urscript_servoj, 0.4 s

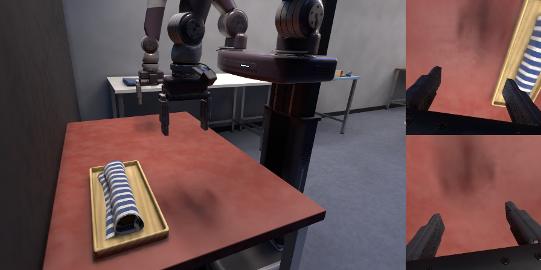R joints 7 35 29 103 -1 13 -97, 404 -232 934, 0 0 -100, -100 -1 0, 94. L joints 9 26 36 95 1 23 -98, 424 245 974, 0 -1 -100, 100 3 0, 94. Torso joints 823. Base. Camera 615 785 1174, -38 -85 -36, -92 40 3
servoj([0.1245, 0.6182, 0.5009, 1.7963, -0.0089, 0.2228, -1.6940]) # right
rq_move(0) # right
servoj([0.1575, 0.4573, 0.6230, 1.6541, 0.0171, 0.4041, -1.7169]) # left
rq_move(0) # left
set_torso([0.823])
set_base([0.000, 0.000, 0.0000])

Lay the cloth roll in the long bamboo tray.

halt
